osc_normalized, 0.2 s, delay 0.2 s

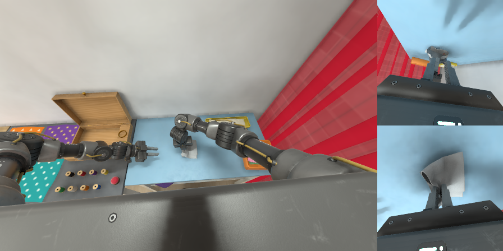R 456 -14 57, 7 -14 -99, 0 -99 14, 9. L 420 167 105, 15 -76 -63, 98 19 0, 24. Base. Head -5 57. Camera 120 -6 838, 54 -5 -84, -9 -100 0

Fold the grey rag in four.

[0.002, -0.008, -0.057, 0.000, 0.000, -0.014, 0.90, 0.000, 0.000, 0.000, 0.000, 0.000, 0.000, 0.57, 0.000, 0.000, 0.000, 0.000, 0.000]
